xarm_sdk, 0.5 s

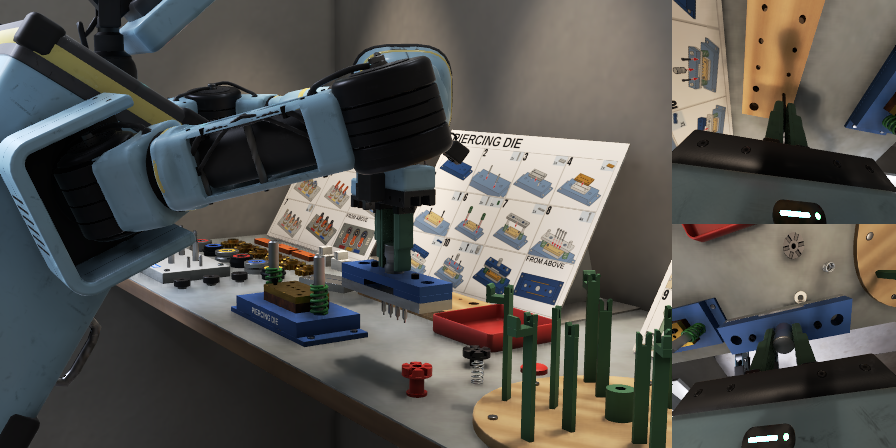R 436 -237 143, 1 0 -100, 8 -100 0, 24. L 618 116 83, -1 0 -100, -100 -7 1, 4. Base. Camera -185 -1345 384, 43 89 -15, 90 -44 0
right.set_servo_cartesian([436.1, -236.8, 142.8, 179.9, -0.4, 4.5])
right.set_gripper_position(185)
left.set_servo_cartesian([618.1, 116.5, 82.6, 179.7, -0.1, -85.8])
left.set_gripper_position(34)
base.move(0.0, 0.0, 0.0)

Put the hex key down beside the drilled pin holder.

right.set_servo_cartesian([435.3, -236.3, 149.3, 179.8, -0.5, 4.5])
right.set_gripper_position(3)
left.set_servo_cartesian([617.2, 117.1, 72.4, 179.7, -0.1, -85.8])
left.set_gripper_position(0)
base.move(-0.2, 0.0, 0.0)
